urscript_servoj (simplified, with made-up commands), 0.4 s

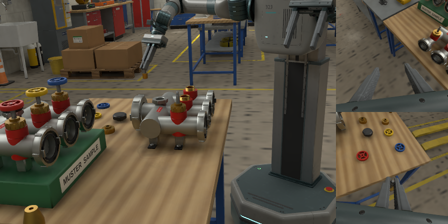R joints 76 102 -85 133 -118 53 43, 476 -524 139, 60 -2 -80, -3 -100 0, 11. L joints 122 58 -103 132 75 -80 -103, 584 277 312, 61 1 -79, 3 -100 0, 70. Torso joints 683. Base. Camera 1684 729 513, -69 -64 -33, -66 75 -6
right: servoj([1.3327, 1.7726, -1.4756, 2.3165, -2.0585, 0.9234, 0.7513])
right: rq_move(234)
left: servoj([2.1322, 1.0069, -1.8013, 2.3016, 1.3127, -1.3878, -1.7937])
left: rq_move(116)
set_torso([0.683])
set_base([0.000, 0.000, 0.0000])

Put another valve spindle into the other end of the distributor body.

right: servoj([1.3325, 1.7718, -1.4757, 2.3146, -2.0578, 0.9222, 0.7502])
right: rq_move(254)
left: servoj([2.1312, 1.0047, -1.8019, 2.2995, 1.3119, -1.3877, -1.7935])
set_base([-0.005, -0.117, 0.1584])
